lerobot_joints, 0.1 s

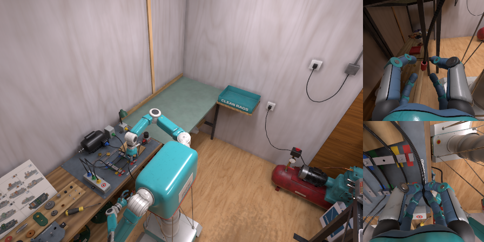R joints 98 37 -70 113 99 -85 -29, 352 -23 976, 2 10 -99, -59 81 7, 8, tips 0 -11 122, 12 0 122, 0 11 122, -11 0 121. L joints 14 33 -47 79 -50 47 -165, 340 85 648, 7 -97 -22, -78 -19 59, 42, tips 0 28 123, 28 0 123, 0 -28 123, -28 0 123. Torso joints 384. Base. Camera -421 681 2226, 35 -67 -65, -87 -49 4
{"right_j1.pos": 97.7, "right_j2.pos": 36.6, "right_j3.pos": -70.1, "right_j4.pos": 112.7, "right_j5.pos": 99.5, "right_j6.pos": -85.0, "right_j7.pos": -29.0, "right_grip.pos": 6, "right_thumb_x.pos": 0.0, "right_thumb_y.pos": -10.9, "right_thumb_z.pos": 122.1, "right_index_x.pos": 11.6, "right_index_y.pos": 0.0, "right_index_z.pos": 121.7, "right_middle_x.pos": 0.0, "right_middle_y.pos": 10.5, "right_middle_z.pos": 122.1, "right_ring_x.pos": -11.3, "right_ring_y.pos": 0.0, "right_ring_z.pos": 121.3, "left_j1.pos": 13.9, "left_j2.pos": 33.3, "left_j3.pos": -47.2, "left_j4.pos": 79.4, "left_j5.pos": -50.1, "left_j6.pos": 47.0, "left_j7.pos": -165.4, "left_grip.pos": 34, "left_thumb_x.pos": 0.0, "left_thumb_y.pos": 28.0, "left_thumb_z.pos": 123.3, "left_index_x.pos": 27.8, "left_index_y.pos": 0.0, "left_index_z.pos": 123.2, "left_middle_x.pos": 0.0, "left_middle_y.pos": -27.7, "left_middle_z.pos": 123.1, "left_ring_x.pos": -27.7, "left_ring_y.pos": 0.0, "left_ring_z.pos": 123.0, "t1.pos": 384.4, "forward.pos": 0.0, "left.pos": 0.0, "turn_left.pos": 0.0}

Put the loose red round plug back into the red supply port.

{"right_j1.pos": 97.7, "right_j2.pos": 36.6, "right_j3.pos": -70.1, "right_j4.pos": 112.7, "right_j5.pos": 99.5, "right_j6.pos": -85.0, "right_j7.pos": -29.0, "right_grip.pos": 0, "right_thumb_x.pos": 0.0, "right_thumb_y.pos": -2.2, "right_thumb_z.pos": 117.3, "right_index_x.pos": -0.3, "right_index_y.pos": 0.0, "right_index_z.pos": 114.8, "right_middle_x.pos": 0.0, "right_middle_y.pos": -3.0, "right_middle_z.pos": 114.7, "right_ring_x.pos": 1.3, "right_ring_y.pos": 0.0, "right_ring_z.pos": 115.2, "left_j1.pos": 14.0, "left_j2.pos": 28.3, "left_j3.pos": -45.8, "left_j4.pos": 73.3, "left_j5.pos": -49.0, "left_j6.pos": 50.3, "left_j7.pos": -171.2, "left_grip.pos": 38, "left_thumb_x.pos": 0.0, "left_thumb_y.pos": 30.6, "left_thumb_z.pos": 123.4, "left_index_x.pos": 30.4, "left_index_y.pos": 0.0, "left_index_z.pos": 123.2, "left_middle_x.pos": 0.0, "left_middle_y.pos": -30.4, "left_middle_z.pos": 123.1, "left_ring_x.pos": -30.4, "left_ring_y.pos": 0.0, "left_ring_z.pos": 123.0, "t1.pos": 384.3, "forward.pos": 0.1, "left.pos": 0.0, "turn_left.pos": 0.0}
